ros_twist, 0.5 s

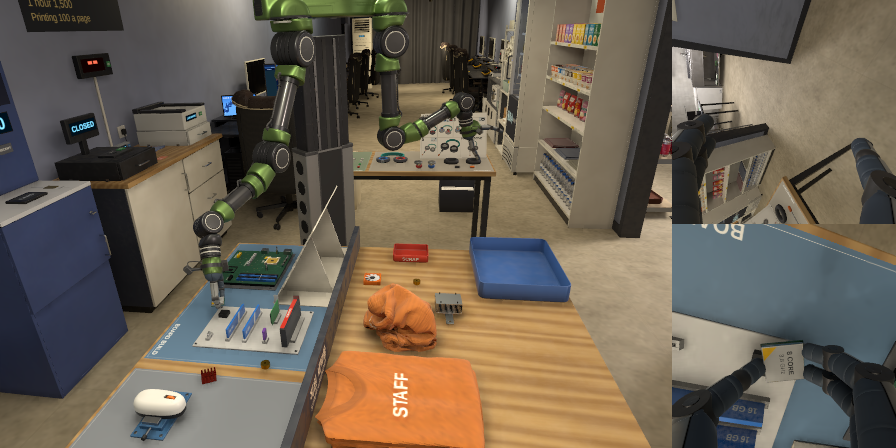R 318 -697 873, -6 1 -100, -91 40 6, 33, tips 0 -25 145, 12 25 146, -12 25 146. L 265 634 1123, 32 71 -62, -25 -56 -79, 126, tips 0 75 145, 12 -74 147, -12 -74 147. Base. Camera 1536 -1044 1624, -77 51 -39, 57 82 -5

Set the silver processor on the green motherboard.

right_twist: {linear: {x: -0.058, y: -0.005, z: 0.004}, angular: {x: 0.00, y: 0.02, z: 0.72}}
right_gripper: {position: 0.019}
right_thumb: {thumb_x: 0.000, thumb_y: 0.000, thumb_z: 0.000}
right_index: {index_x: 0.000, index_y: 0.000, index_z: 0.000}
right_middle: {middle_x: 0.000, middle_y: 0.000, middle_z: 0.000}
left_twist: {linear: {x: 0.000, y: 0.000, z: 0.000}, angular: {x: 0.00, y: 0.00, z: 0.00}}
left_gripper: {position: 0.126}
left_thumb: {thumb_x: 0.000, thumb_y: 0.000, thumb_z: 0.000}
left_index: {index_x: 0.000, index_y: 0.000, index_z: 0.000}
left_middle: {middle_x: 0.000, middle_y: 0.000, middle_z: 0.000}
cmd_vel: {linear: {x: 0.000, y: 0.000}, angular: {z: 0.000}}
